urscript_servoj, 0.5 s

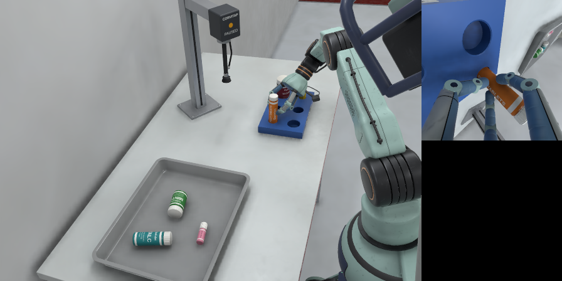R joints 74 53 69 49 89 -135, 281 -473 70, 53 54 -65, 49 43 76, 21, tips 0 -14 142, 19 6 144, -20 7 145. Torso joints 235. Camera 176 775 950, 22 -75 -63, -97 -21 -8
servoj([1.2858, 0.9327, 1.2119, 0.8599, 1.5541, -2.3648])
rq_move(218)
set_thumb([0.000, -0.014, 0.142])
set_index([0.019, 0.006, 0.144])
set_middle([-0.020, 0.007, 0.145])
set_torso([0.235])

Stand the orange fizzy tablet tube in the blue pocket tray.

rq_move(189)
set_thumb([0.000, -0.025, 0.144])
set_index([0.025, 0.012, 0.145])
set_middle([-0.026, 0.012, 0.145])
